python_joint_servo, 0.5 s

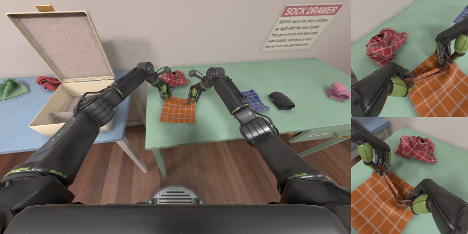R joints 57 15 -38 61 52 -80 24, 607 -88 217, -35 31 -88, 93 19 -31, 0, tips 14 40 124, 21 51 126, 4 49 126, -13 46 122, -27 49 109. L joints 73 11 -67 41 80 -67 15, 631 45 220, -39 -25 -89, -90 32 30, 0, tips 18 -47 122, 27 -56 126, 5 -53 125, -12 -48 122, -27 -50 109. Torso joints 396. Base. Head 0 52. Camera 101 0 719, 61 0 -79, 0 -100 0
right.servo_j([0.995, 0.257, -0.664, 1.068, 0.916, -1.399, 0.415])
right.gripper.move(0.000)
right.move_thumb(0.014, 0.040, 0.124)
right.move_index(0.021, 0.051, 0.126)
right.move_middle(0.004, 0.049, 0.126)
right.move_ring(-0.013, 0.046, 0.122)
right.move_little(-0.027, 0.049, 0.109)
left.servo_j([1.276, 0.186, -1.173, 0.721, 1.390, -1.171, 0.259])
left.gripper.move(0.000)
left.move_thumb(0.018, -0.047, 0.122)
left.move_index(0.027, -0.056, 0.126)
left.move_middle(0.005, -0.053, 0.125)
left.move_ring(-0.012, -0.048, 0.122)
left.move_little(-0.027, -0.050, 0.109)
torso.move(0.396)
base.move(0.000, 0.000, 0.000)
head.move(0.000, 0.907)

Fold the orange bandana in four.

right.servo_j([0.996, 0.255, -0.668, 1.062, 0.908, -1.393, 0.409])
right.move_thumb(0.020, 0.075, 0.106)
right.move_index(0.019, 0.030, 0.115)
right.move_middle(0.005, 0.038, 0.120)
right.move_ring(-0.013, 0.047, 0.122)
left.servo_j([1.275, 0.185, -1.172, 0.718, 1.385, -1.161, 0.250])
left.move_thumb(0.020, -0.071, 0.109)
left.move_index(0.020, -0.037, 0.118)
left.move_middle(0.005, -0.043, 0.120)
left.move_little(-0.027, -0.051, 0.109)
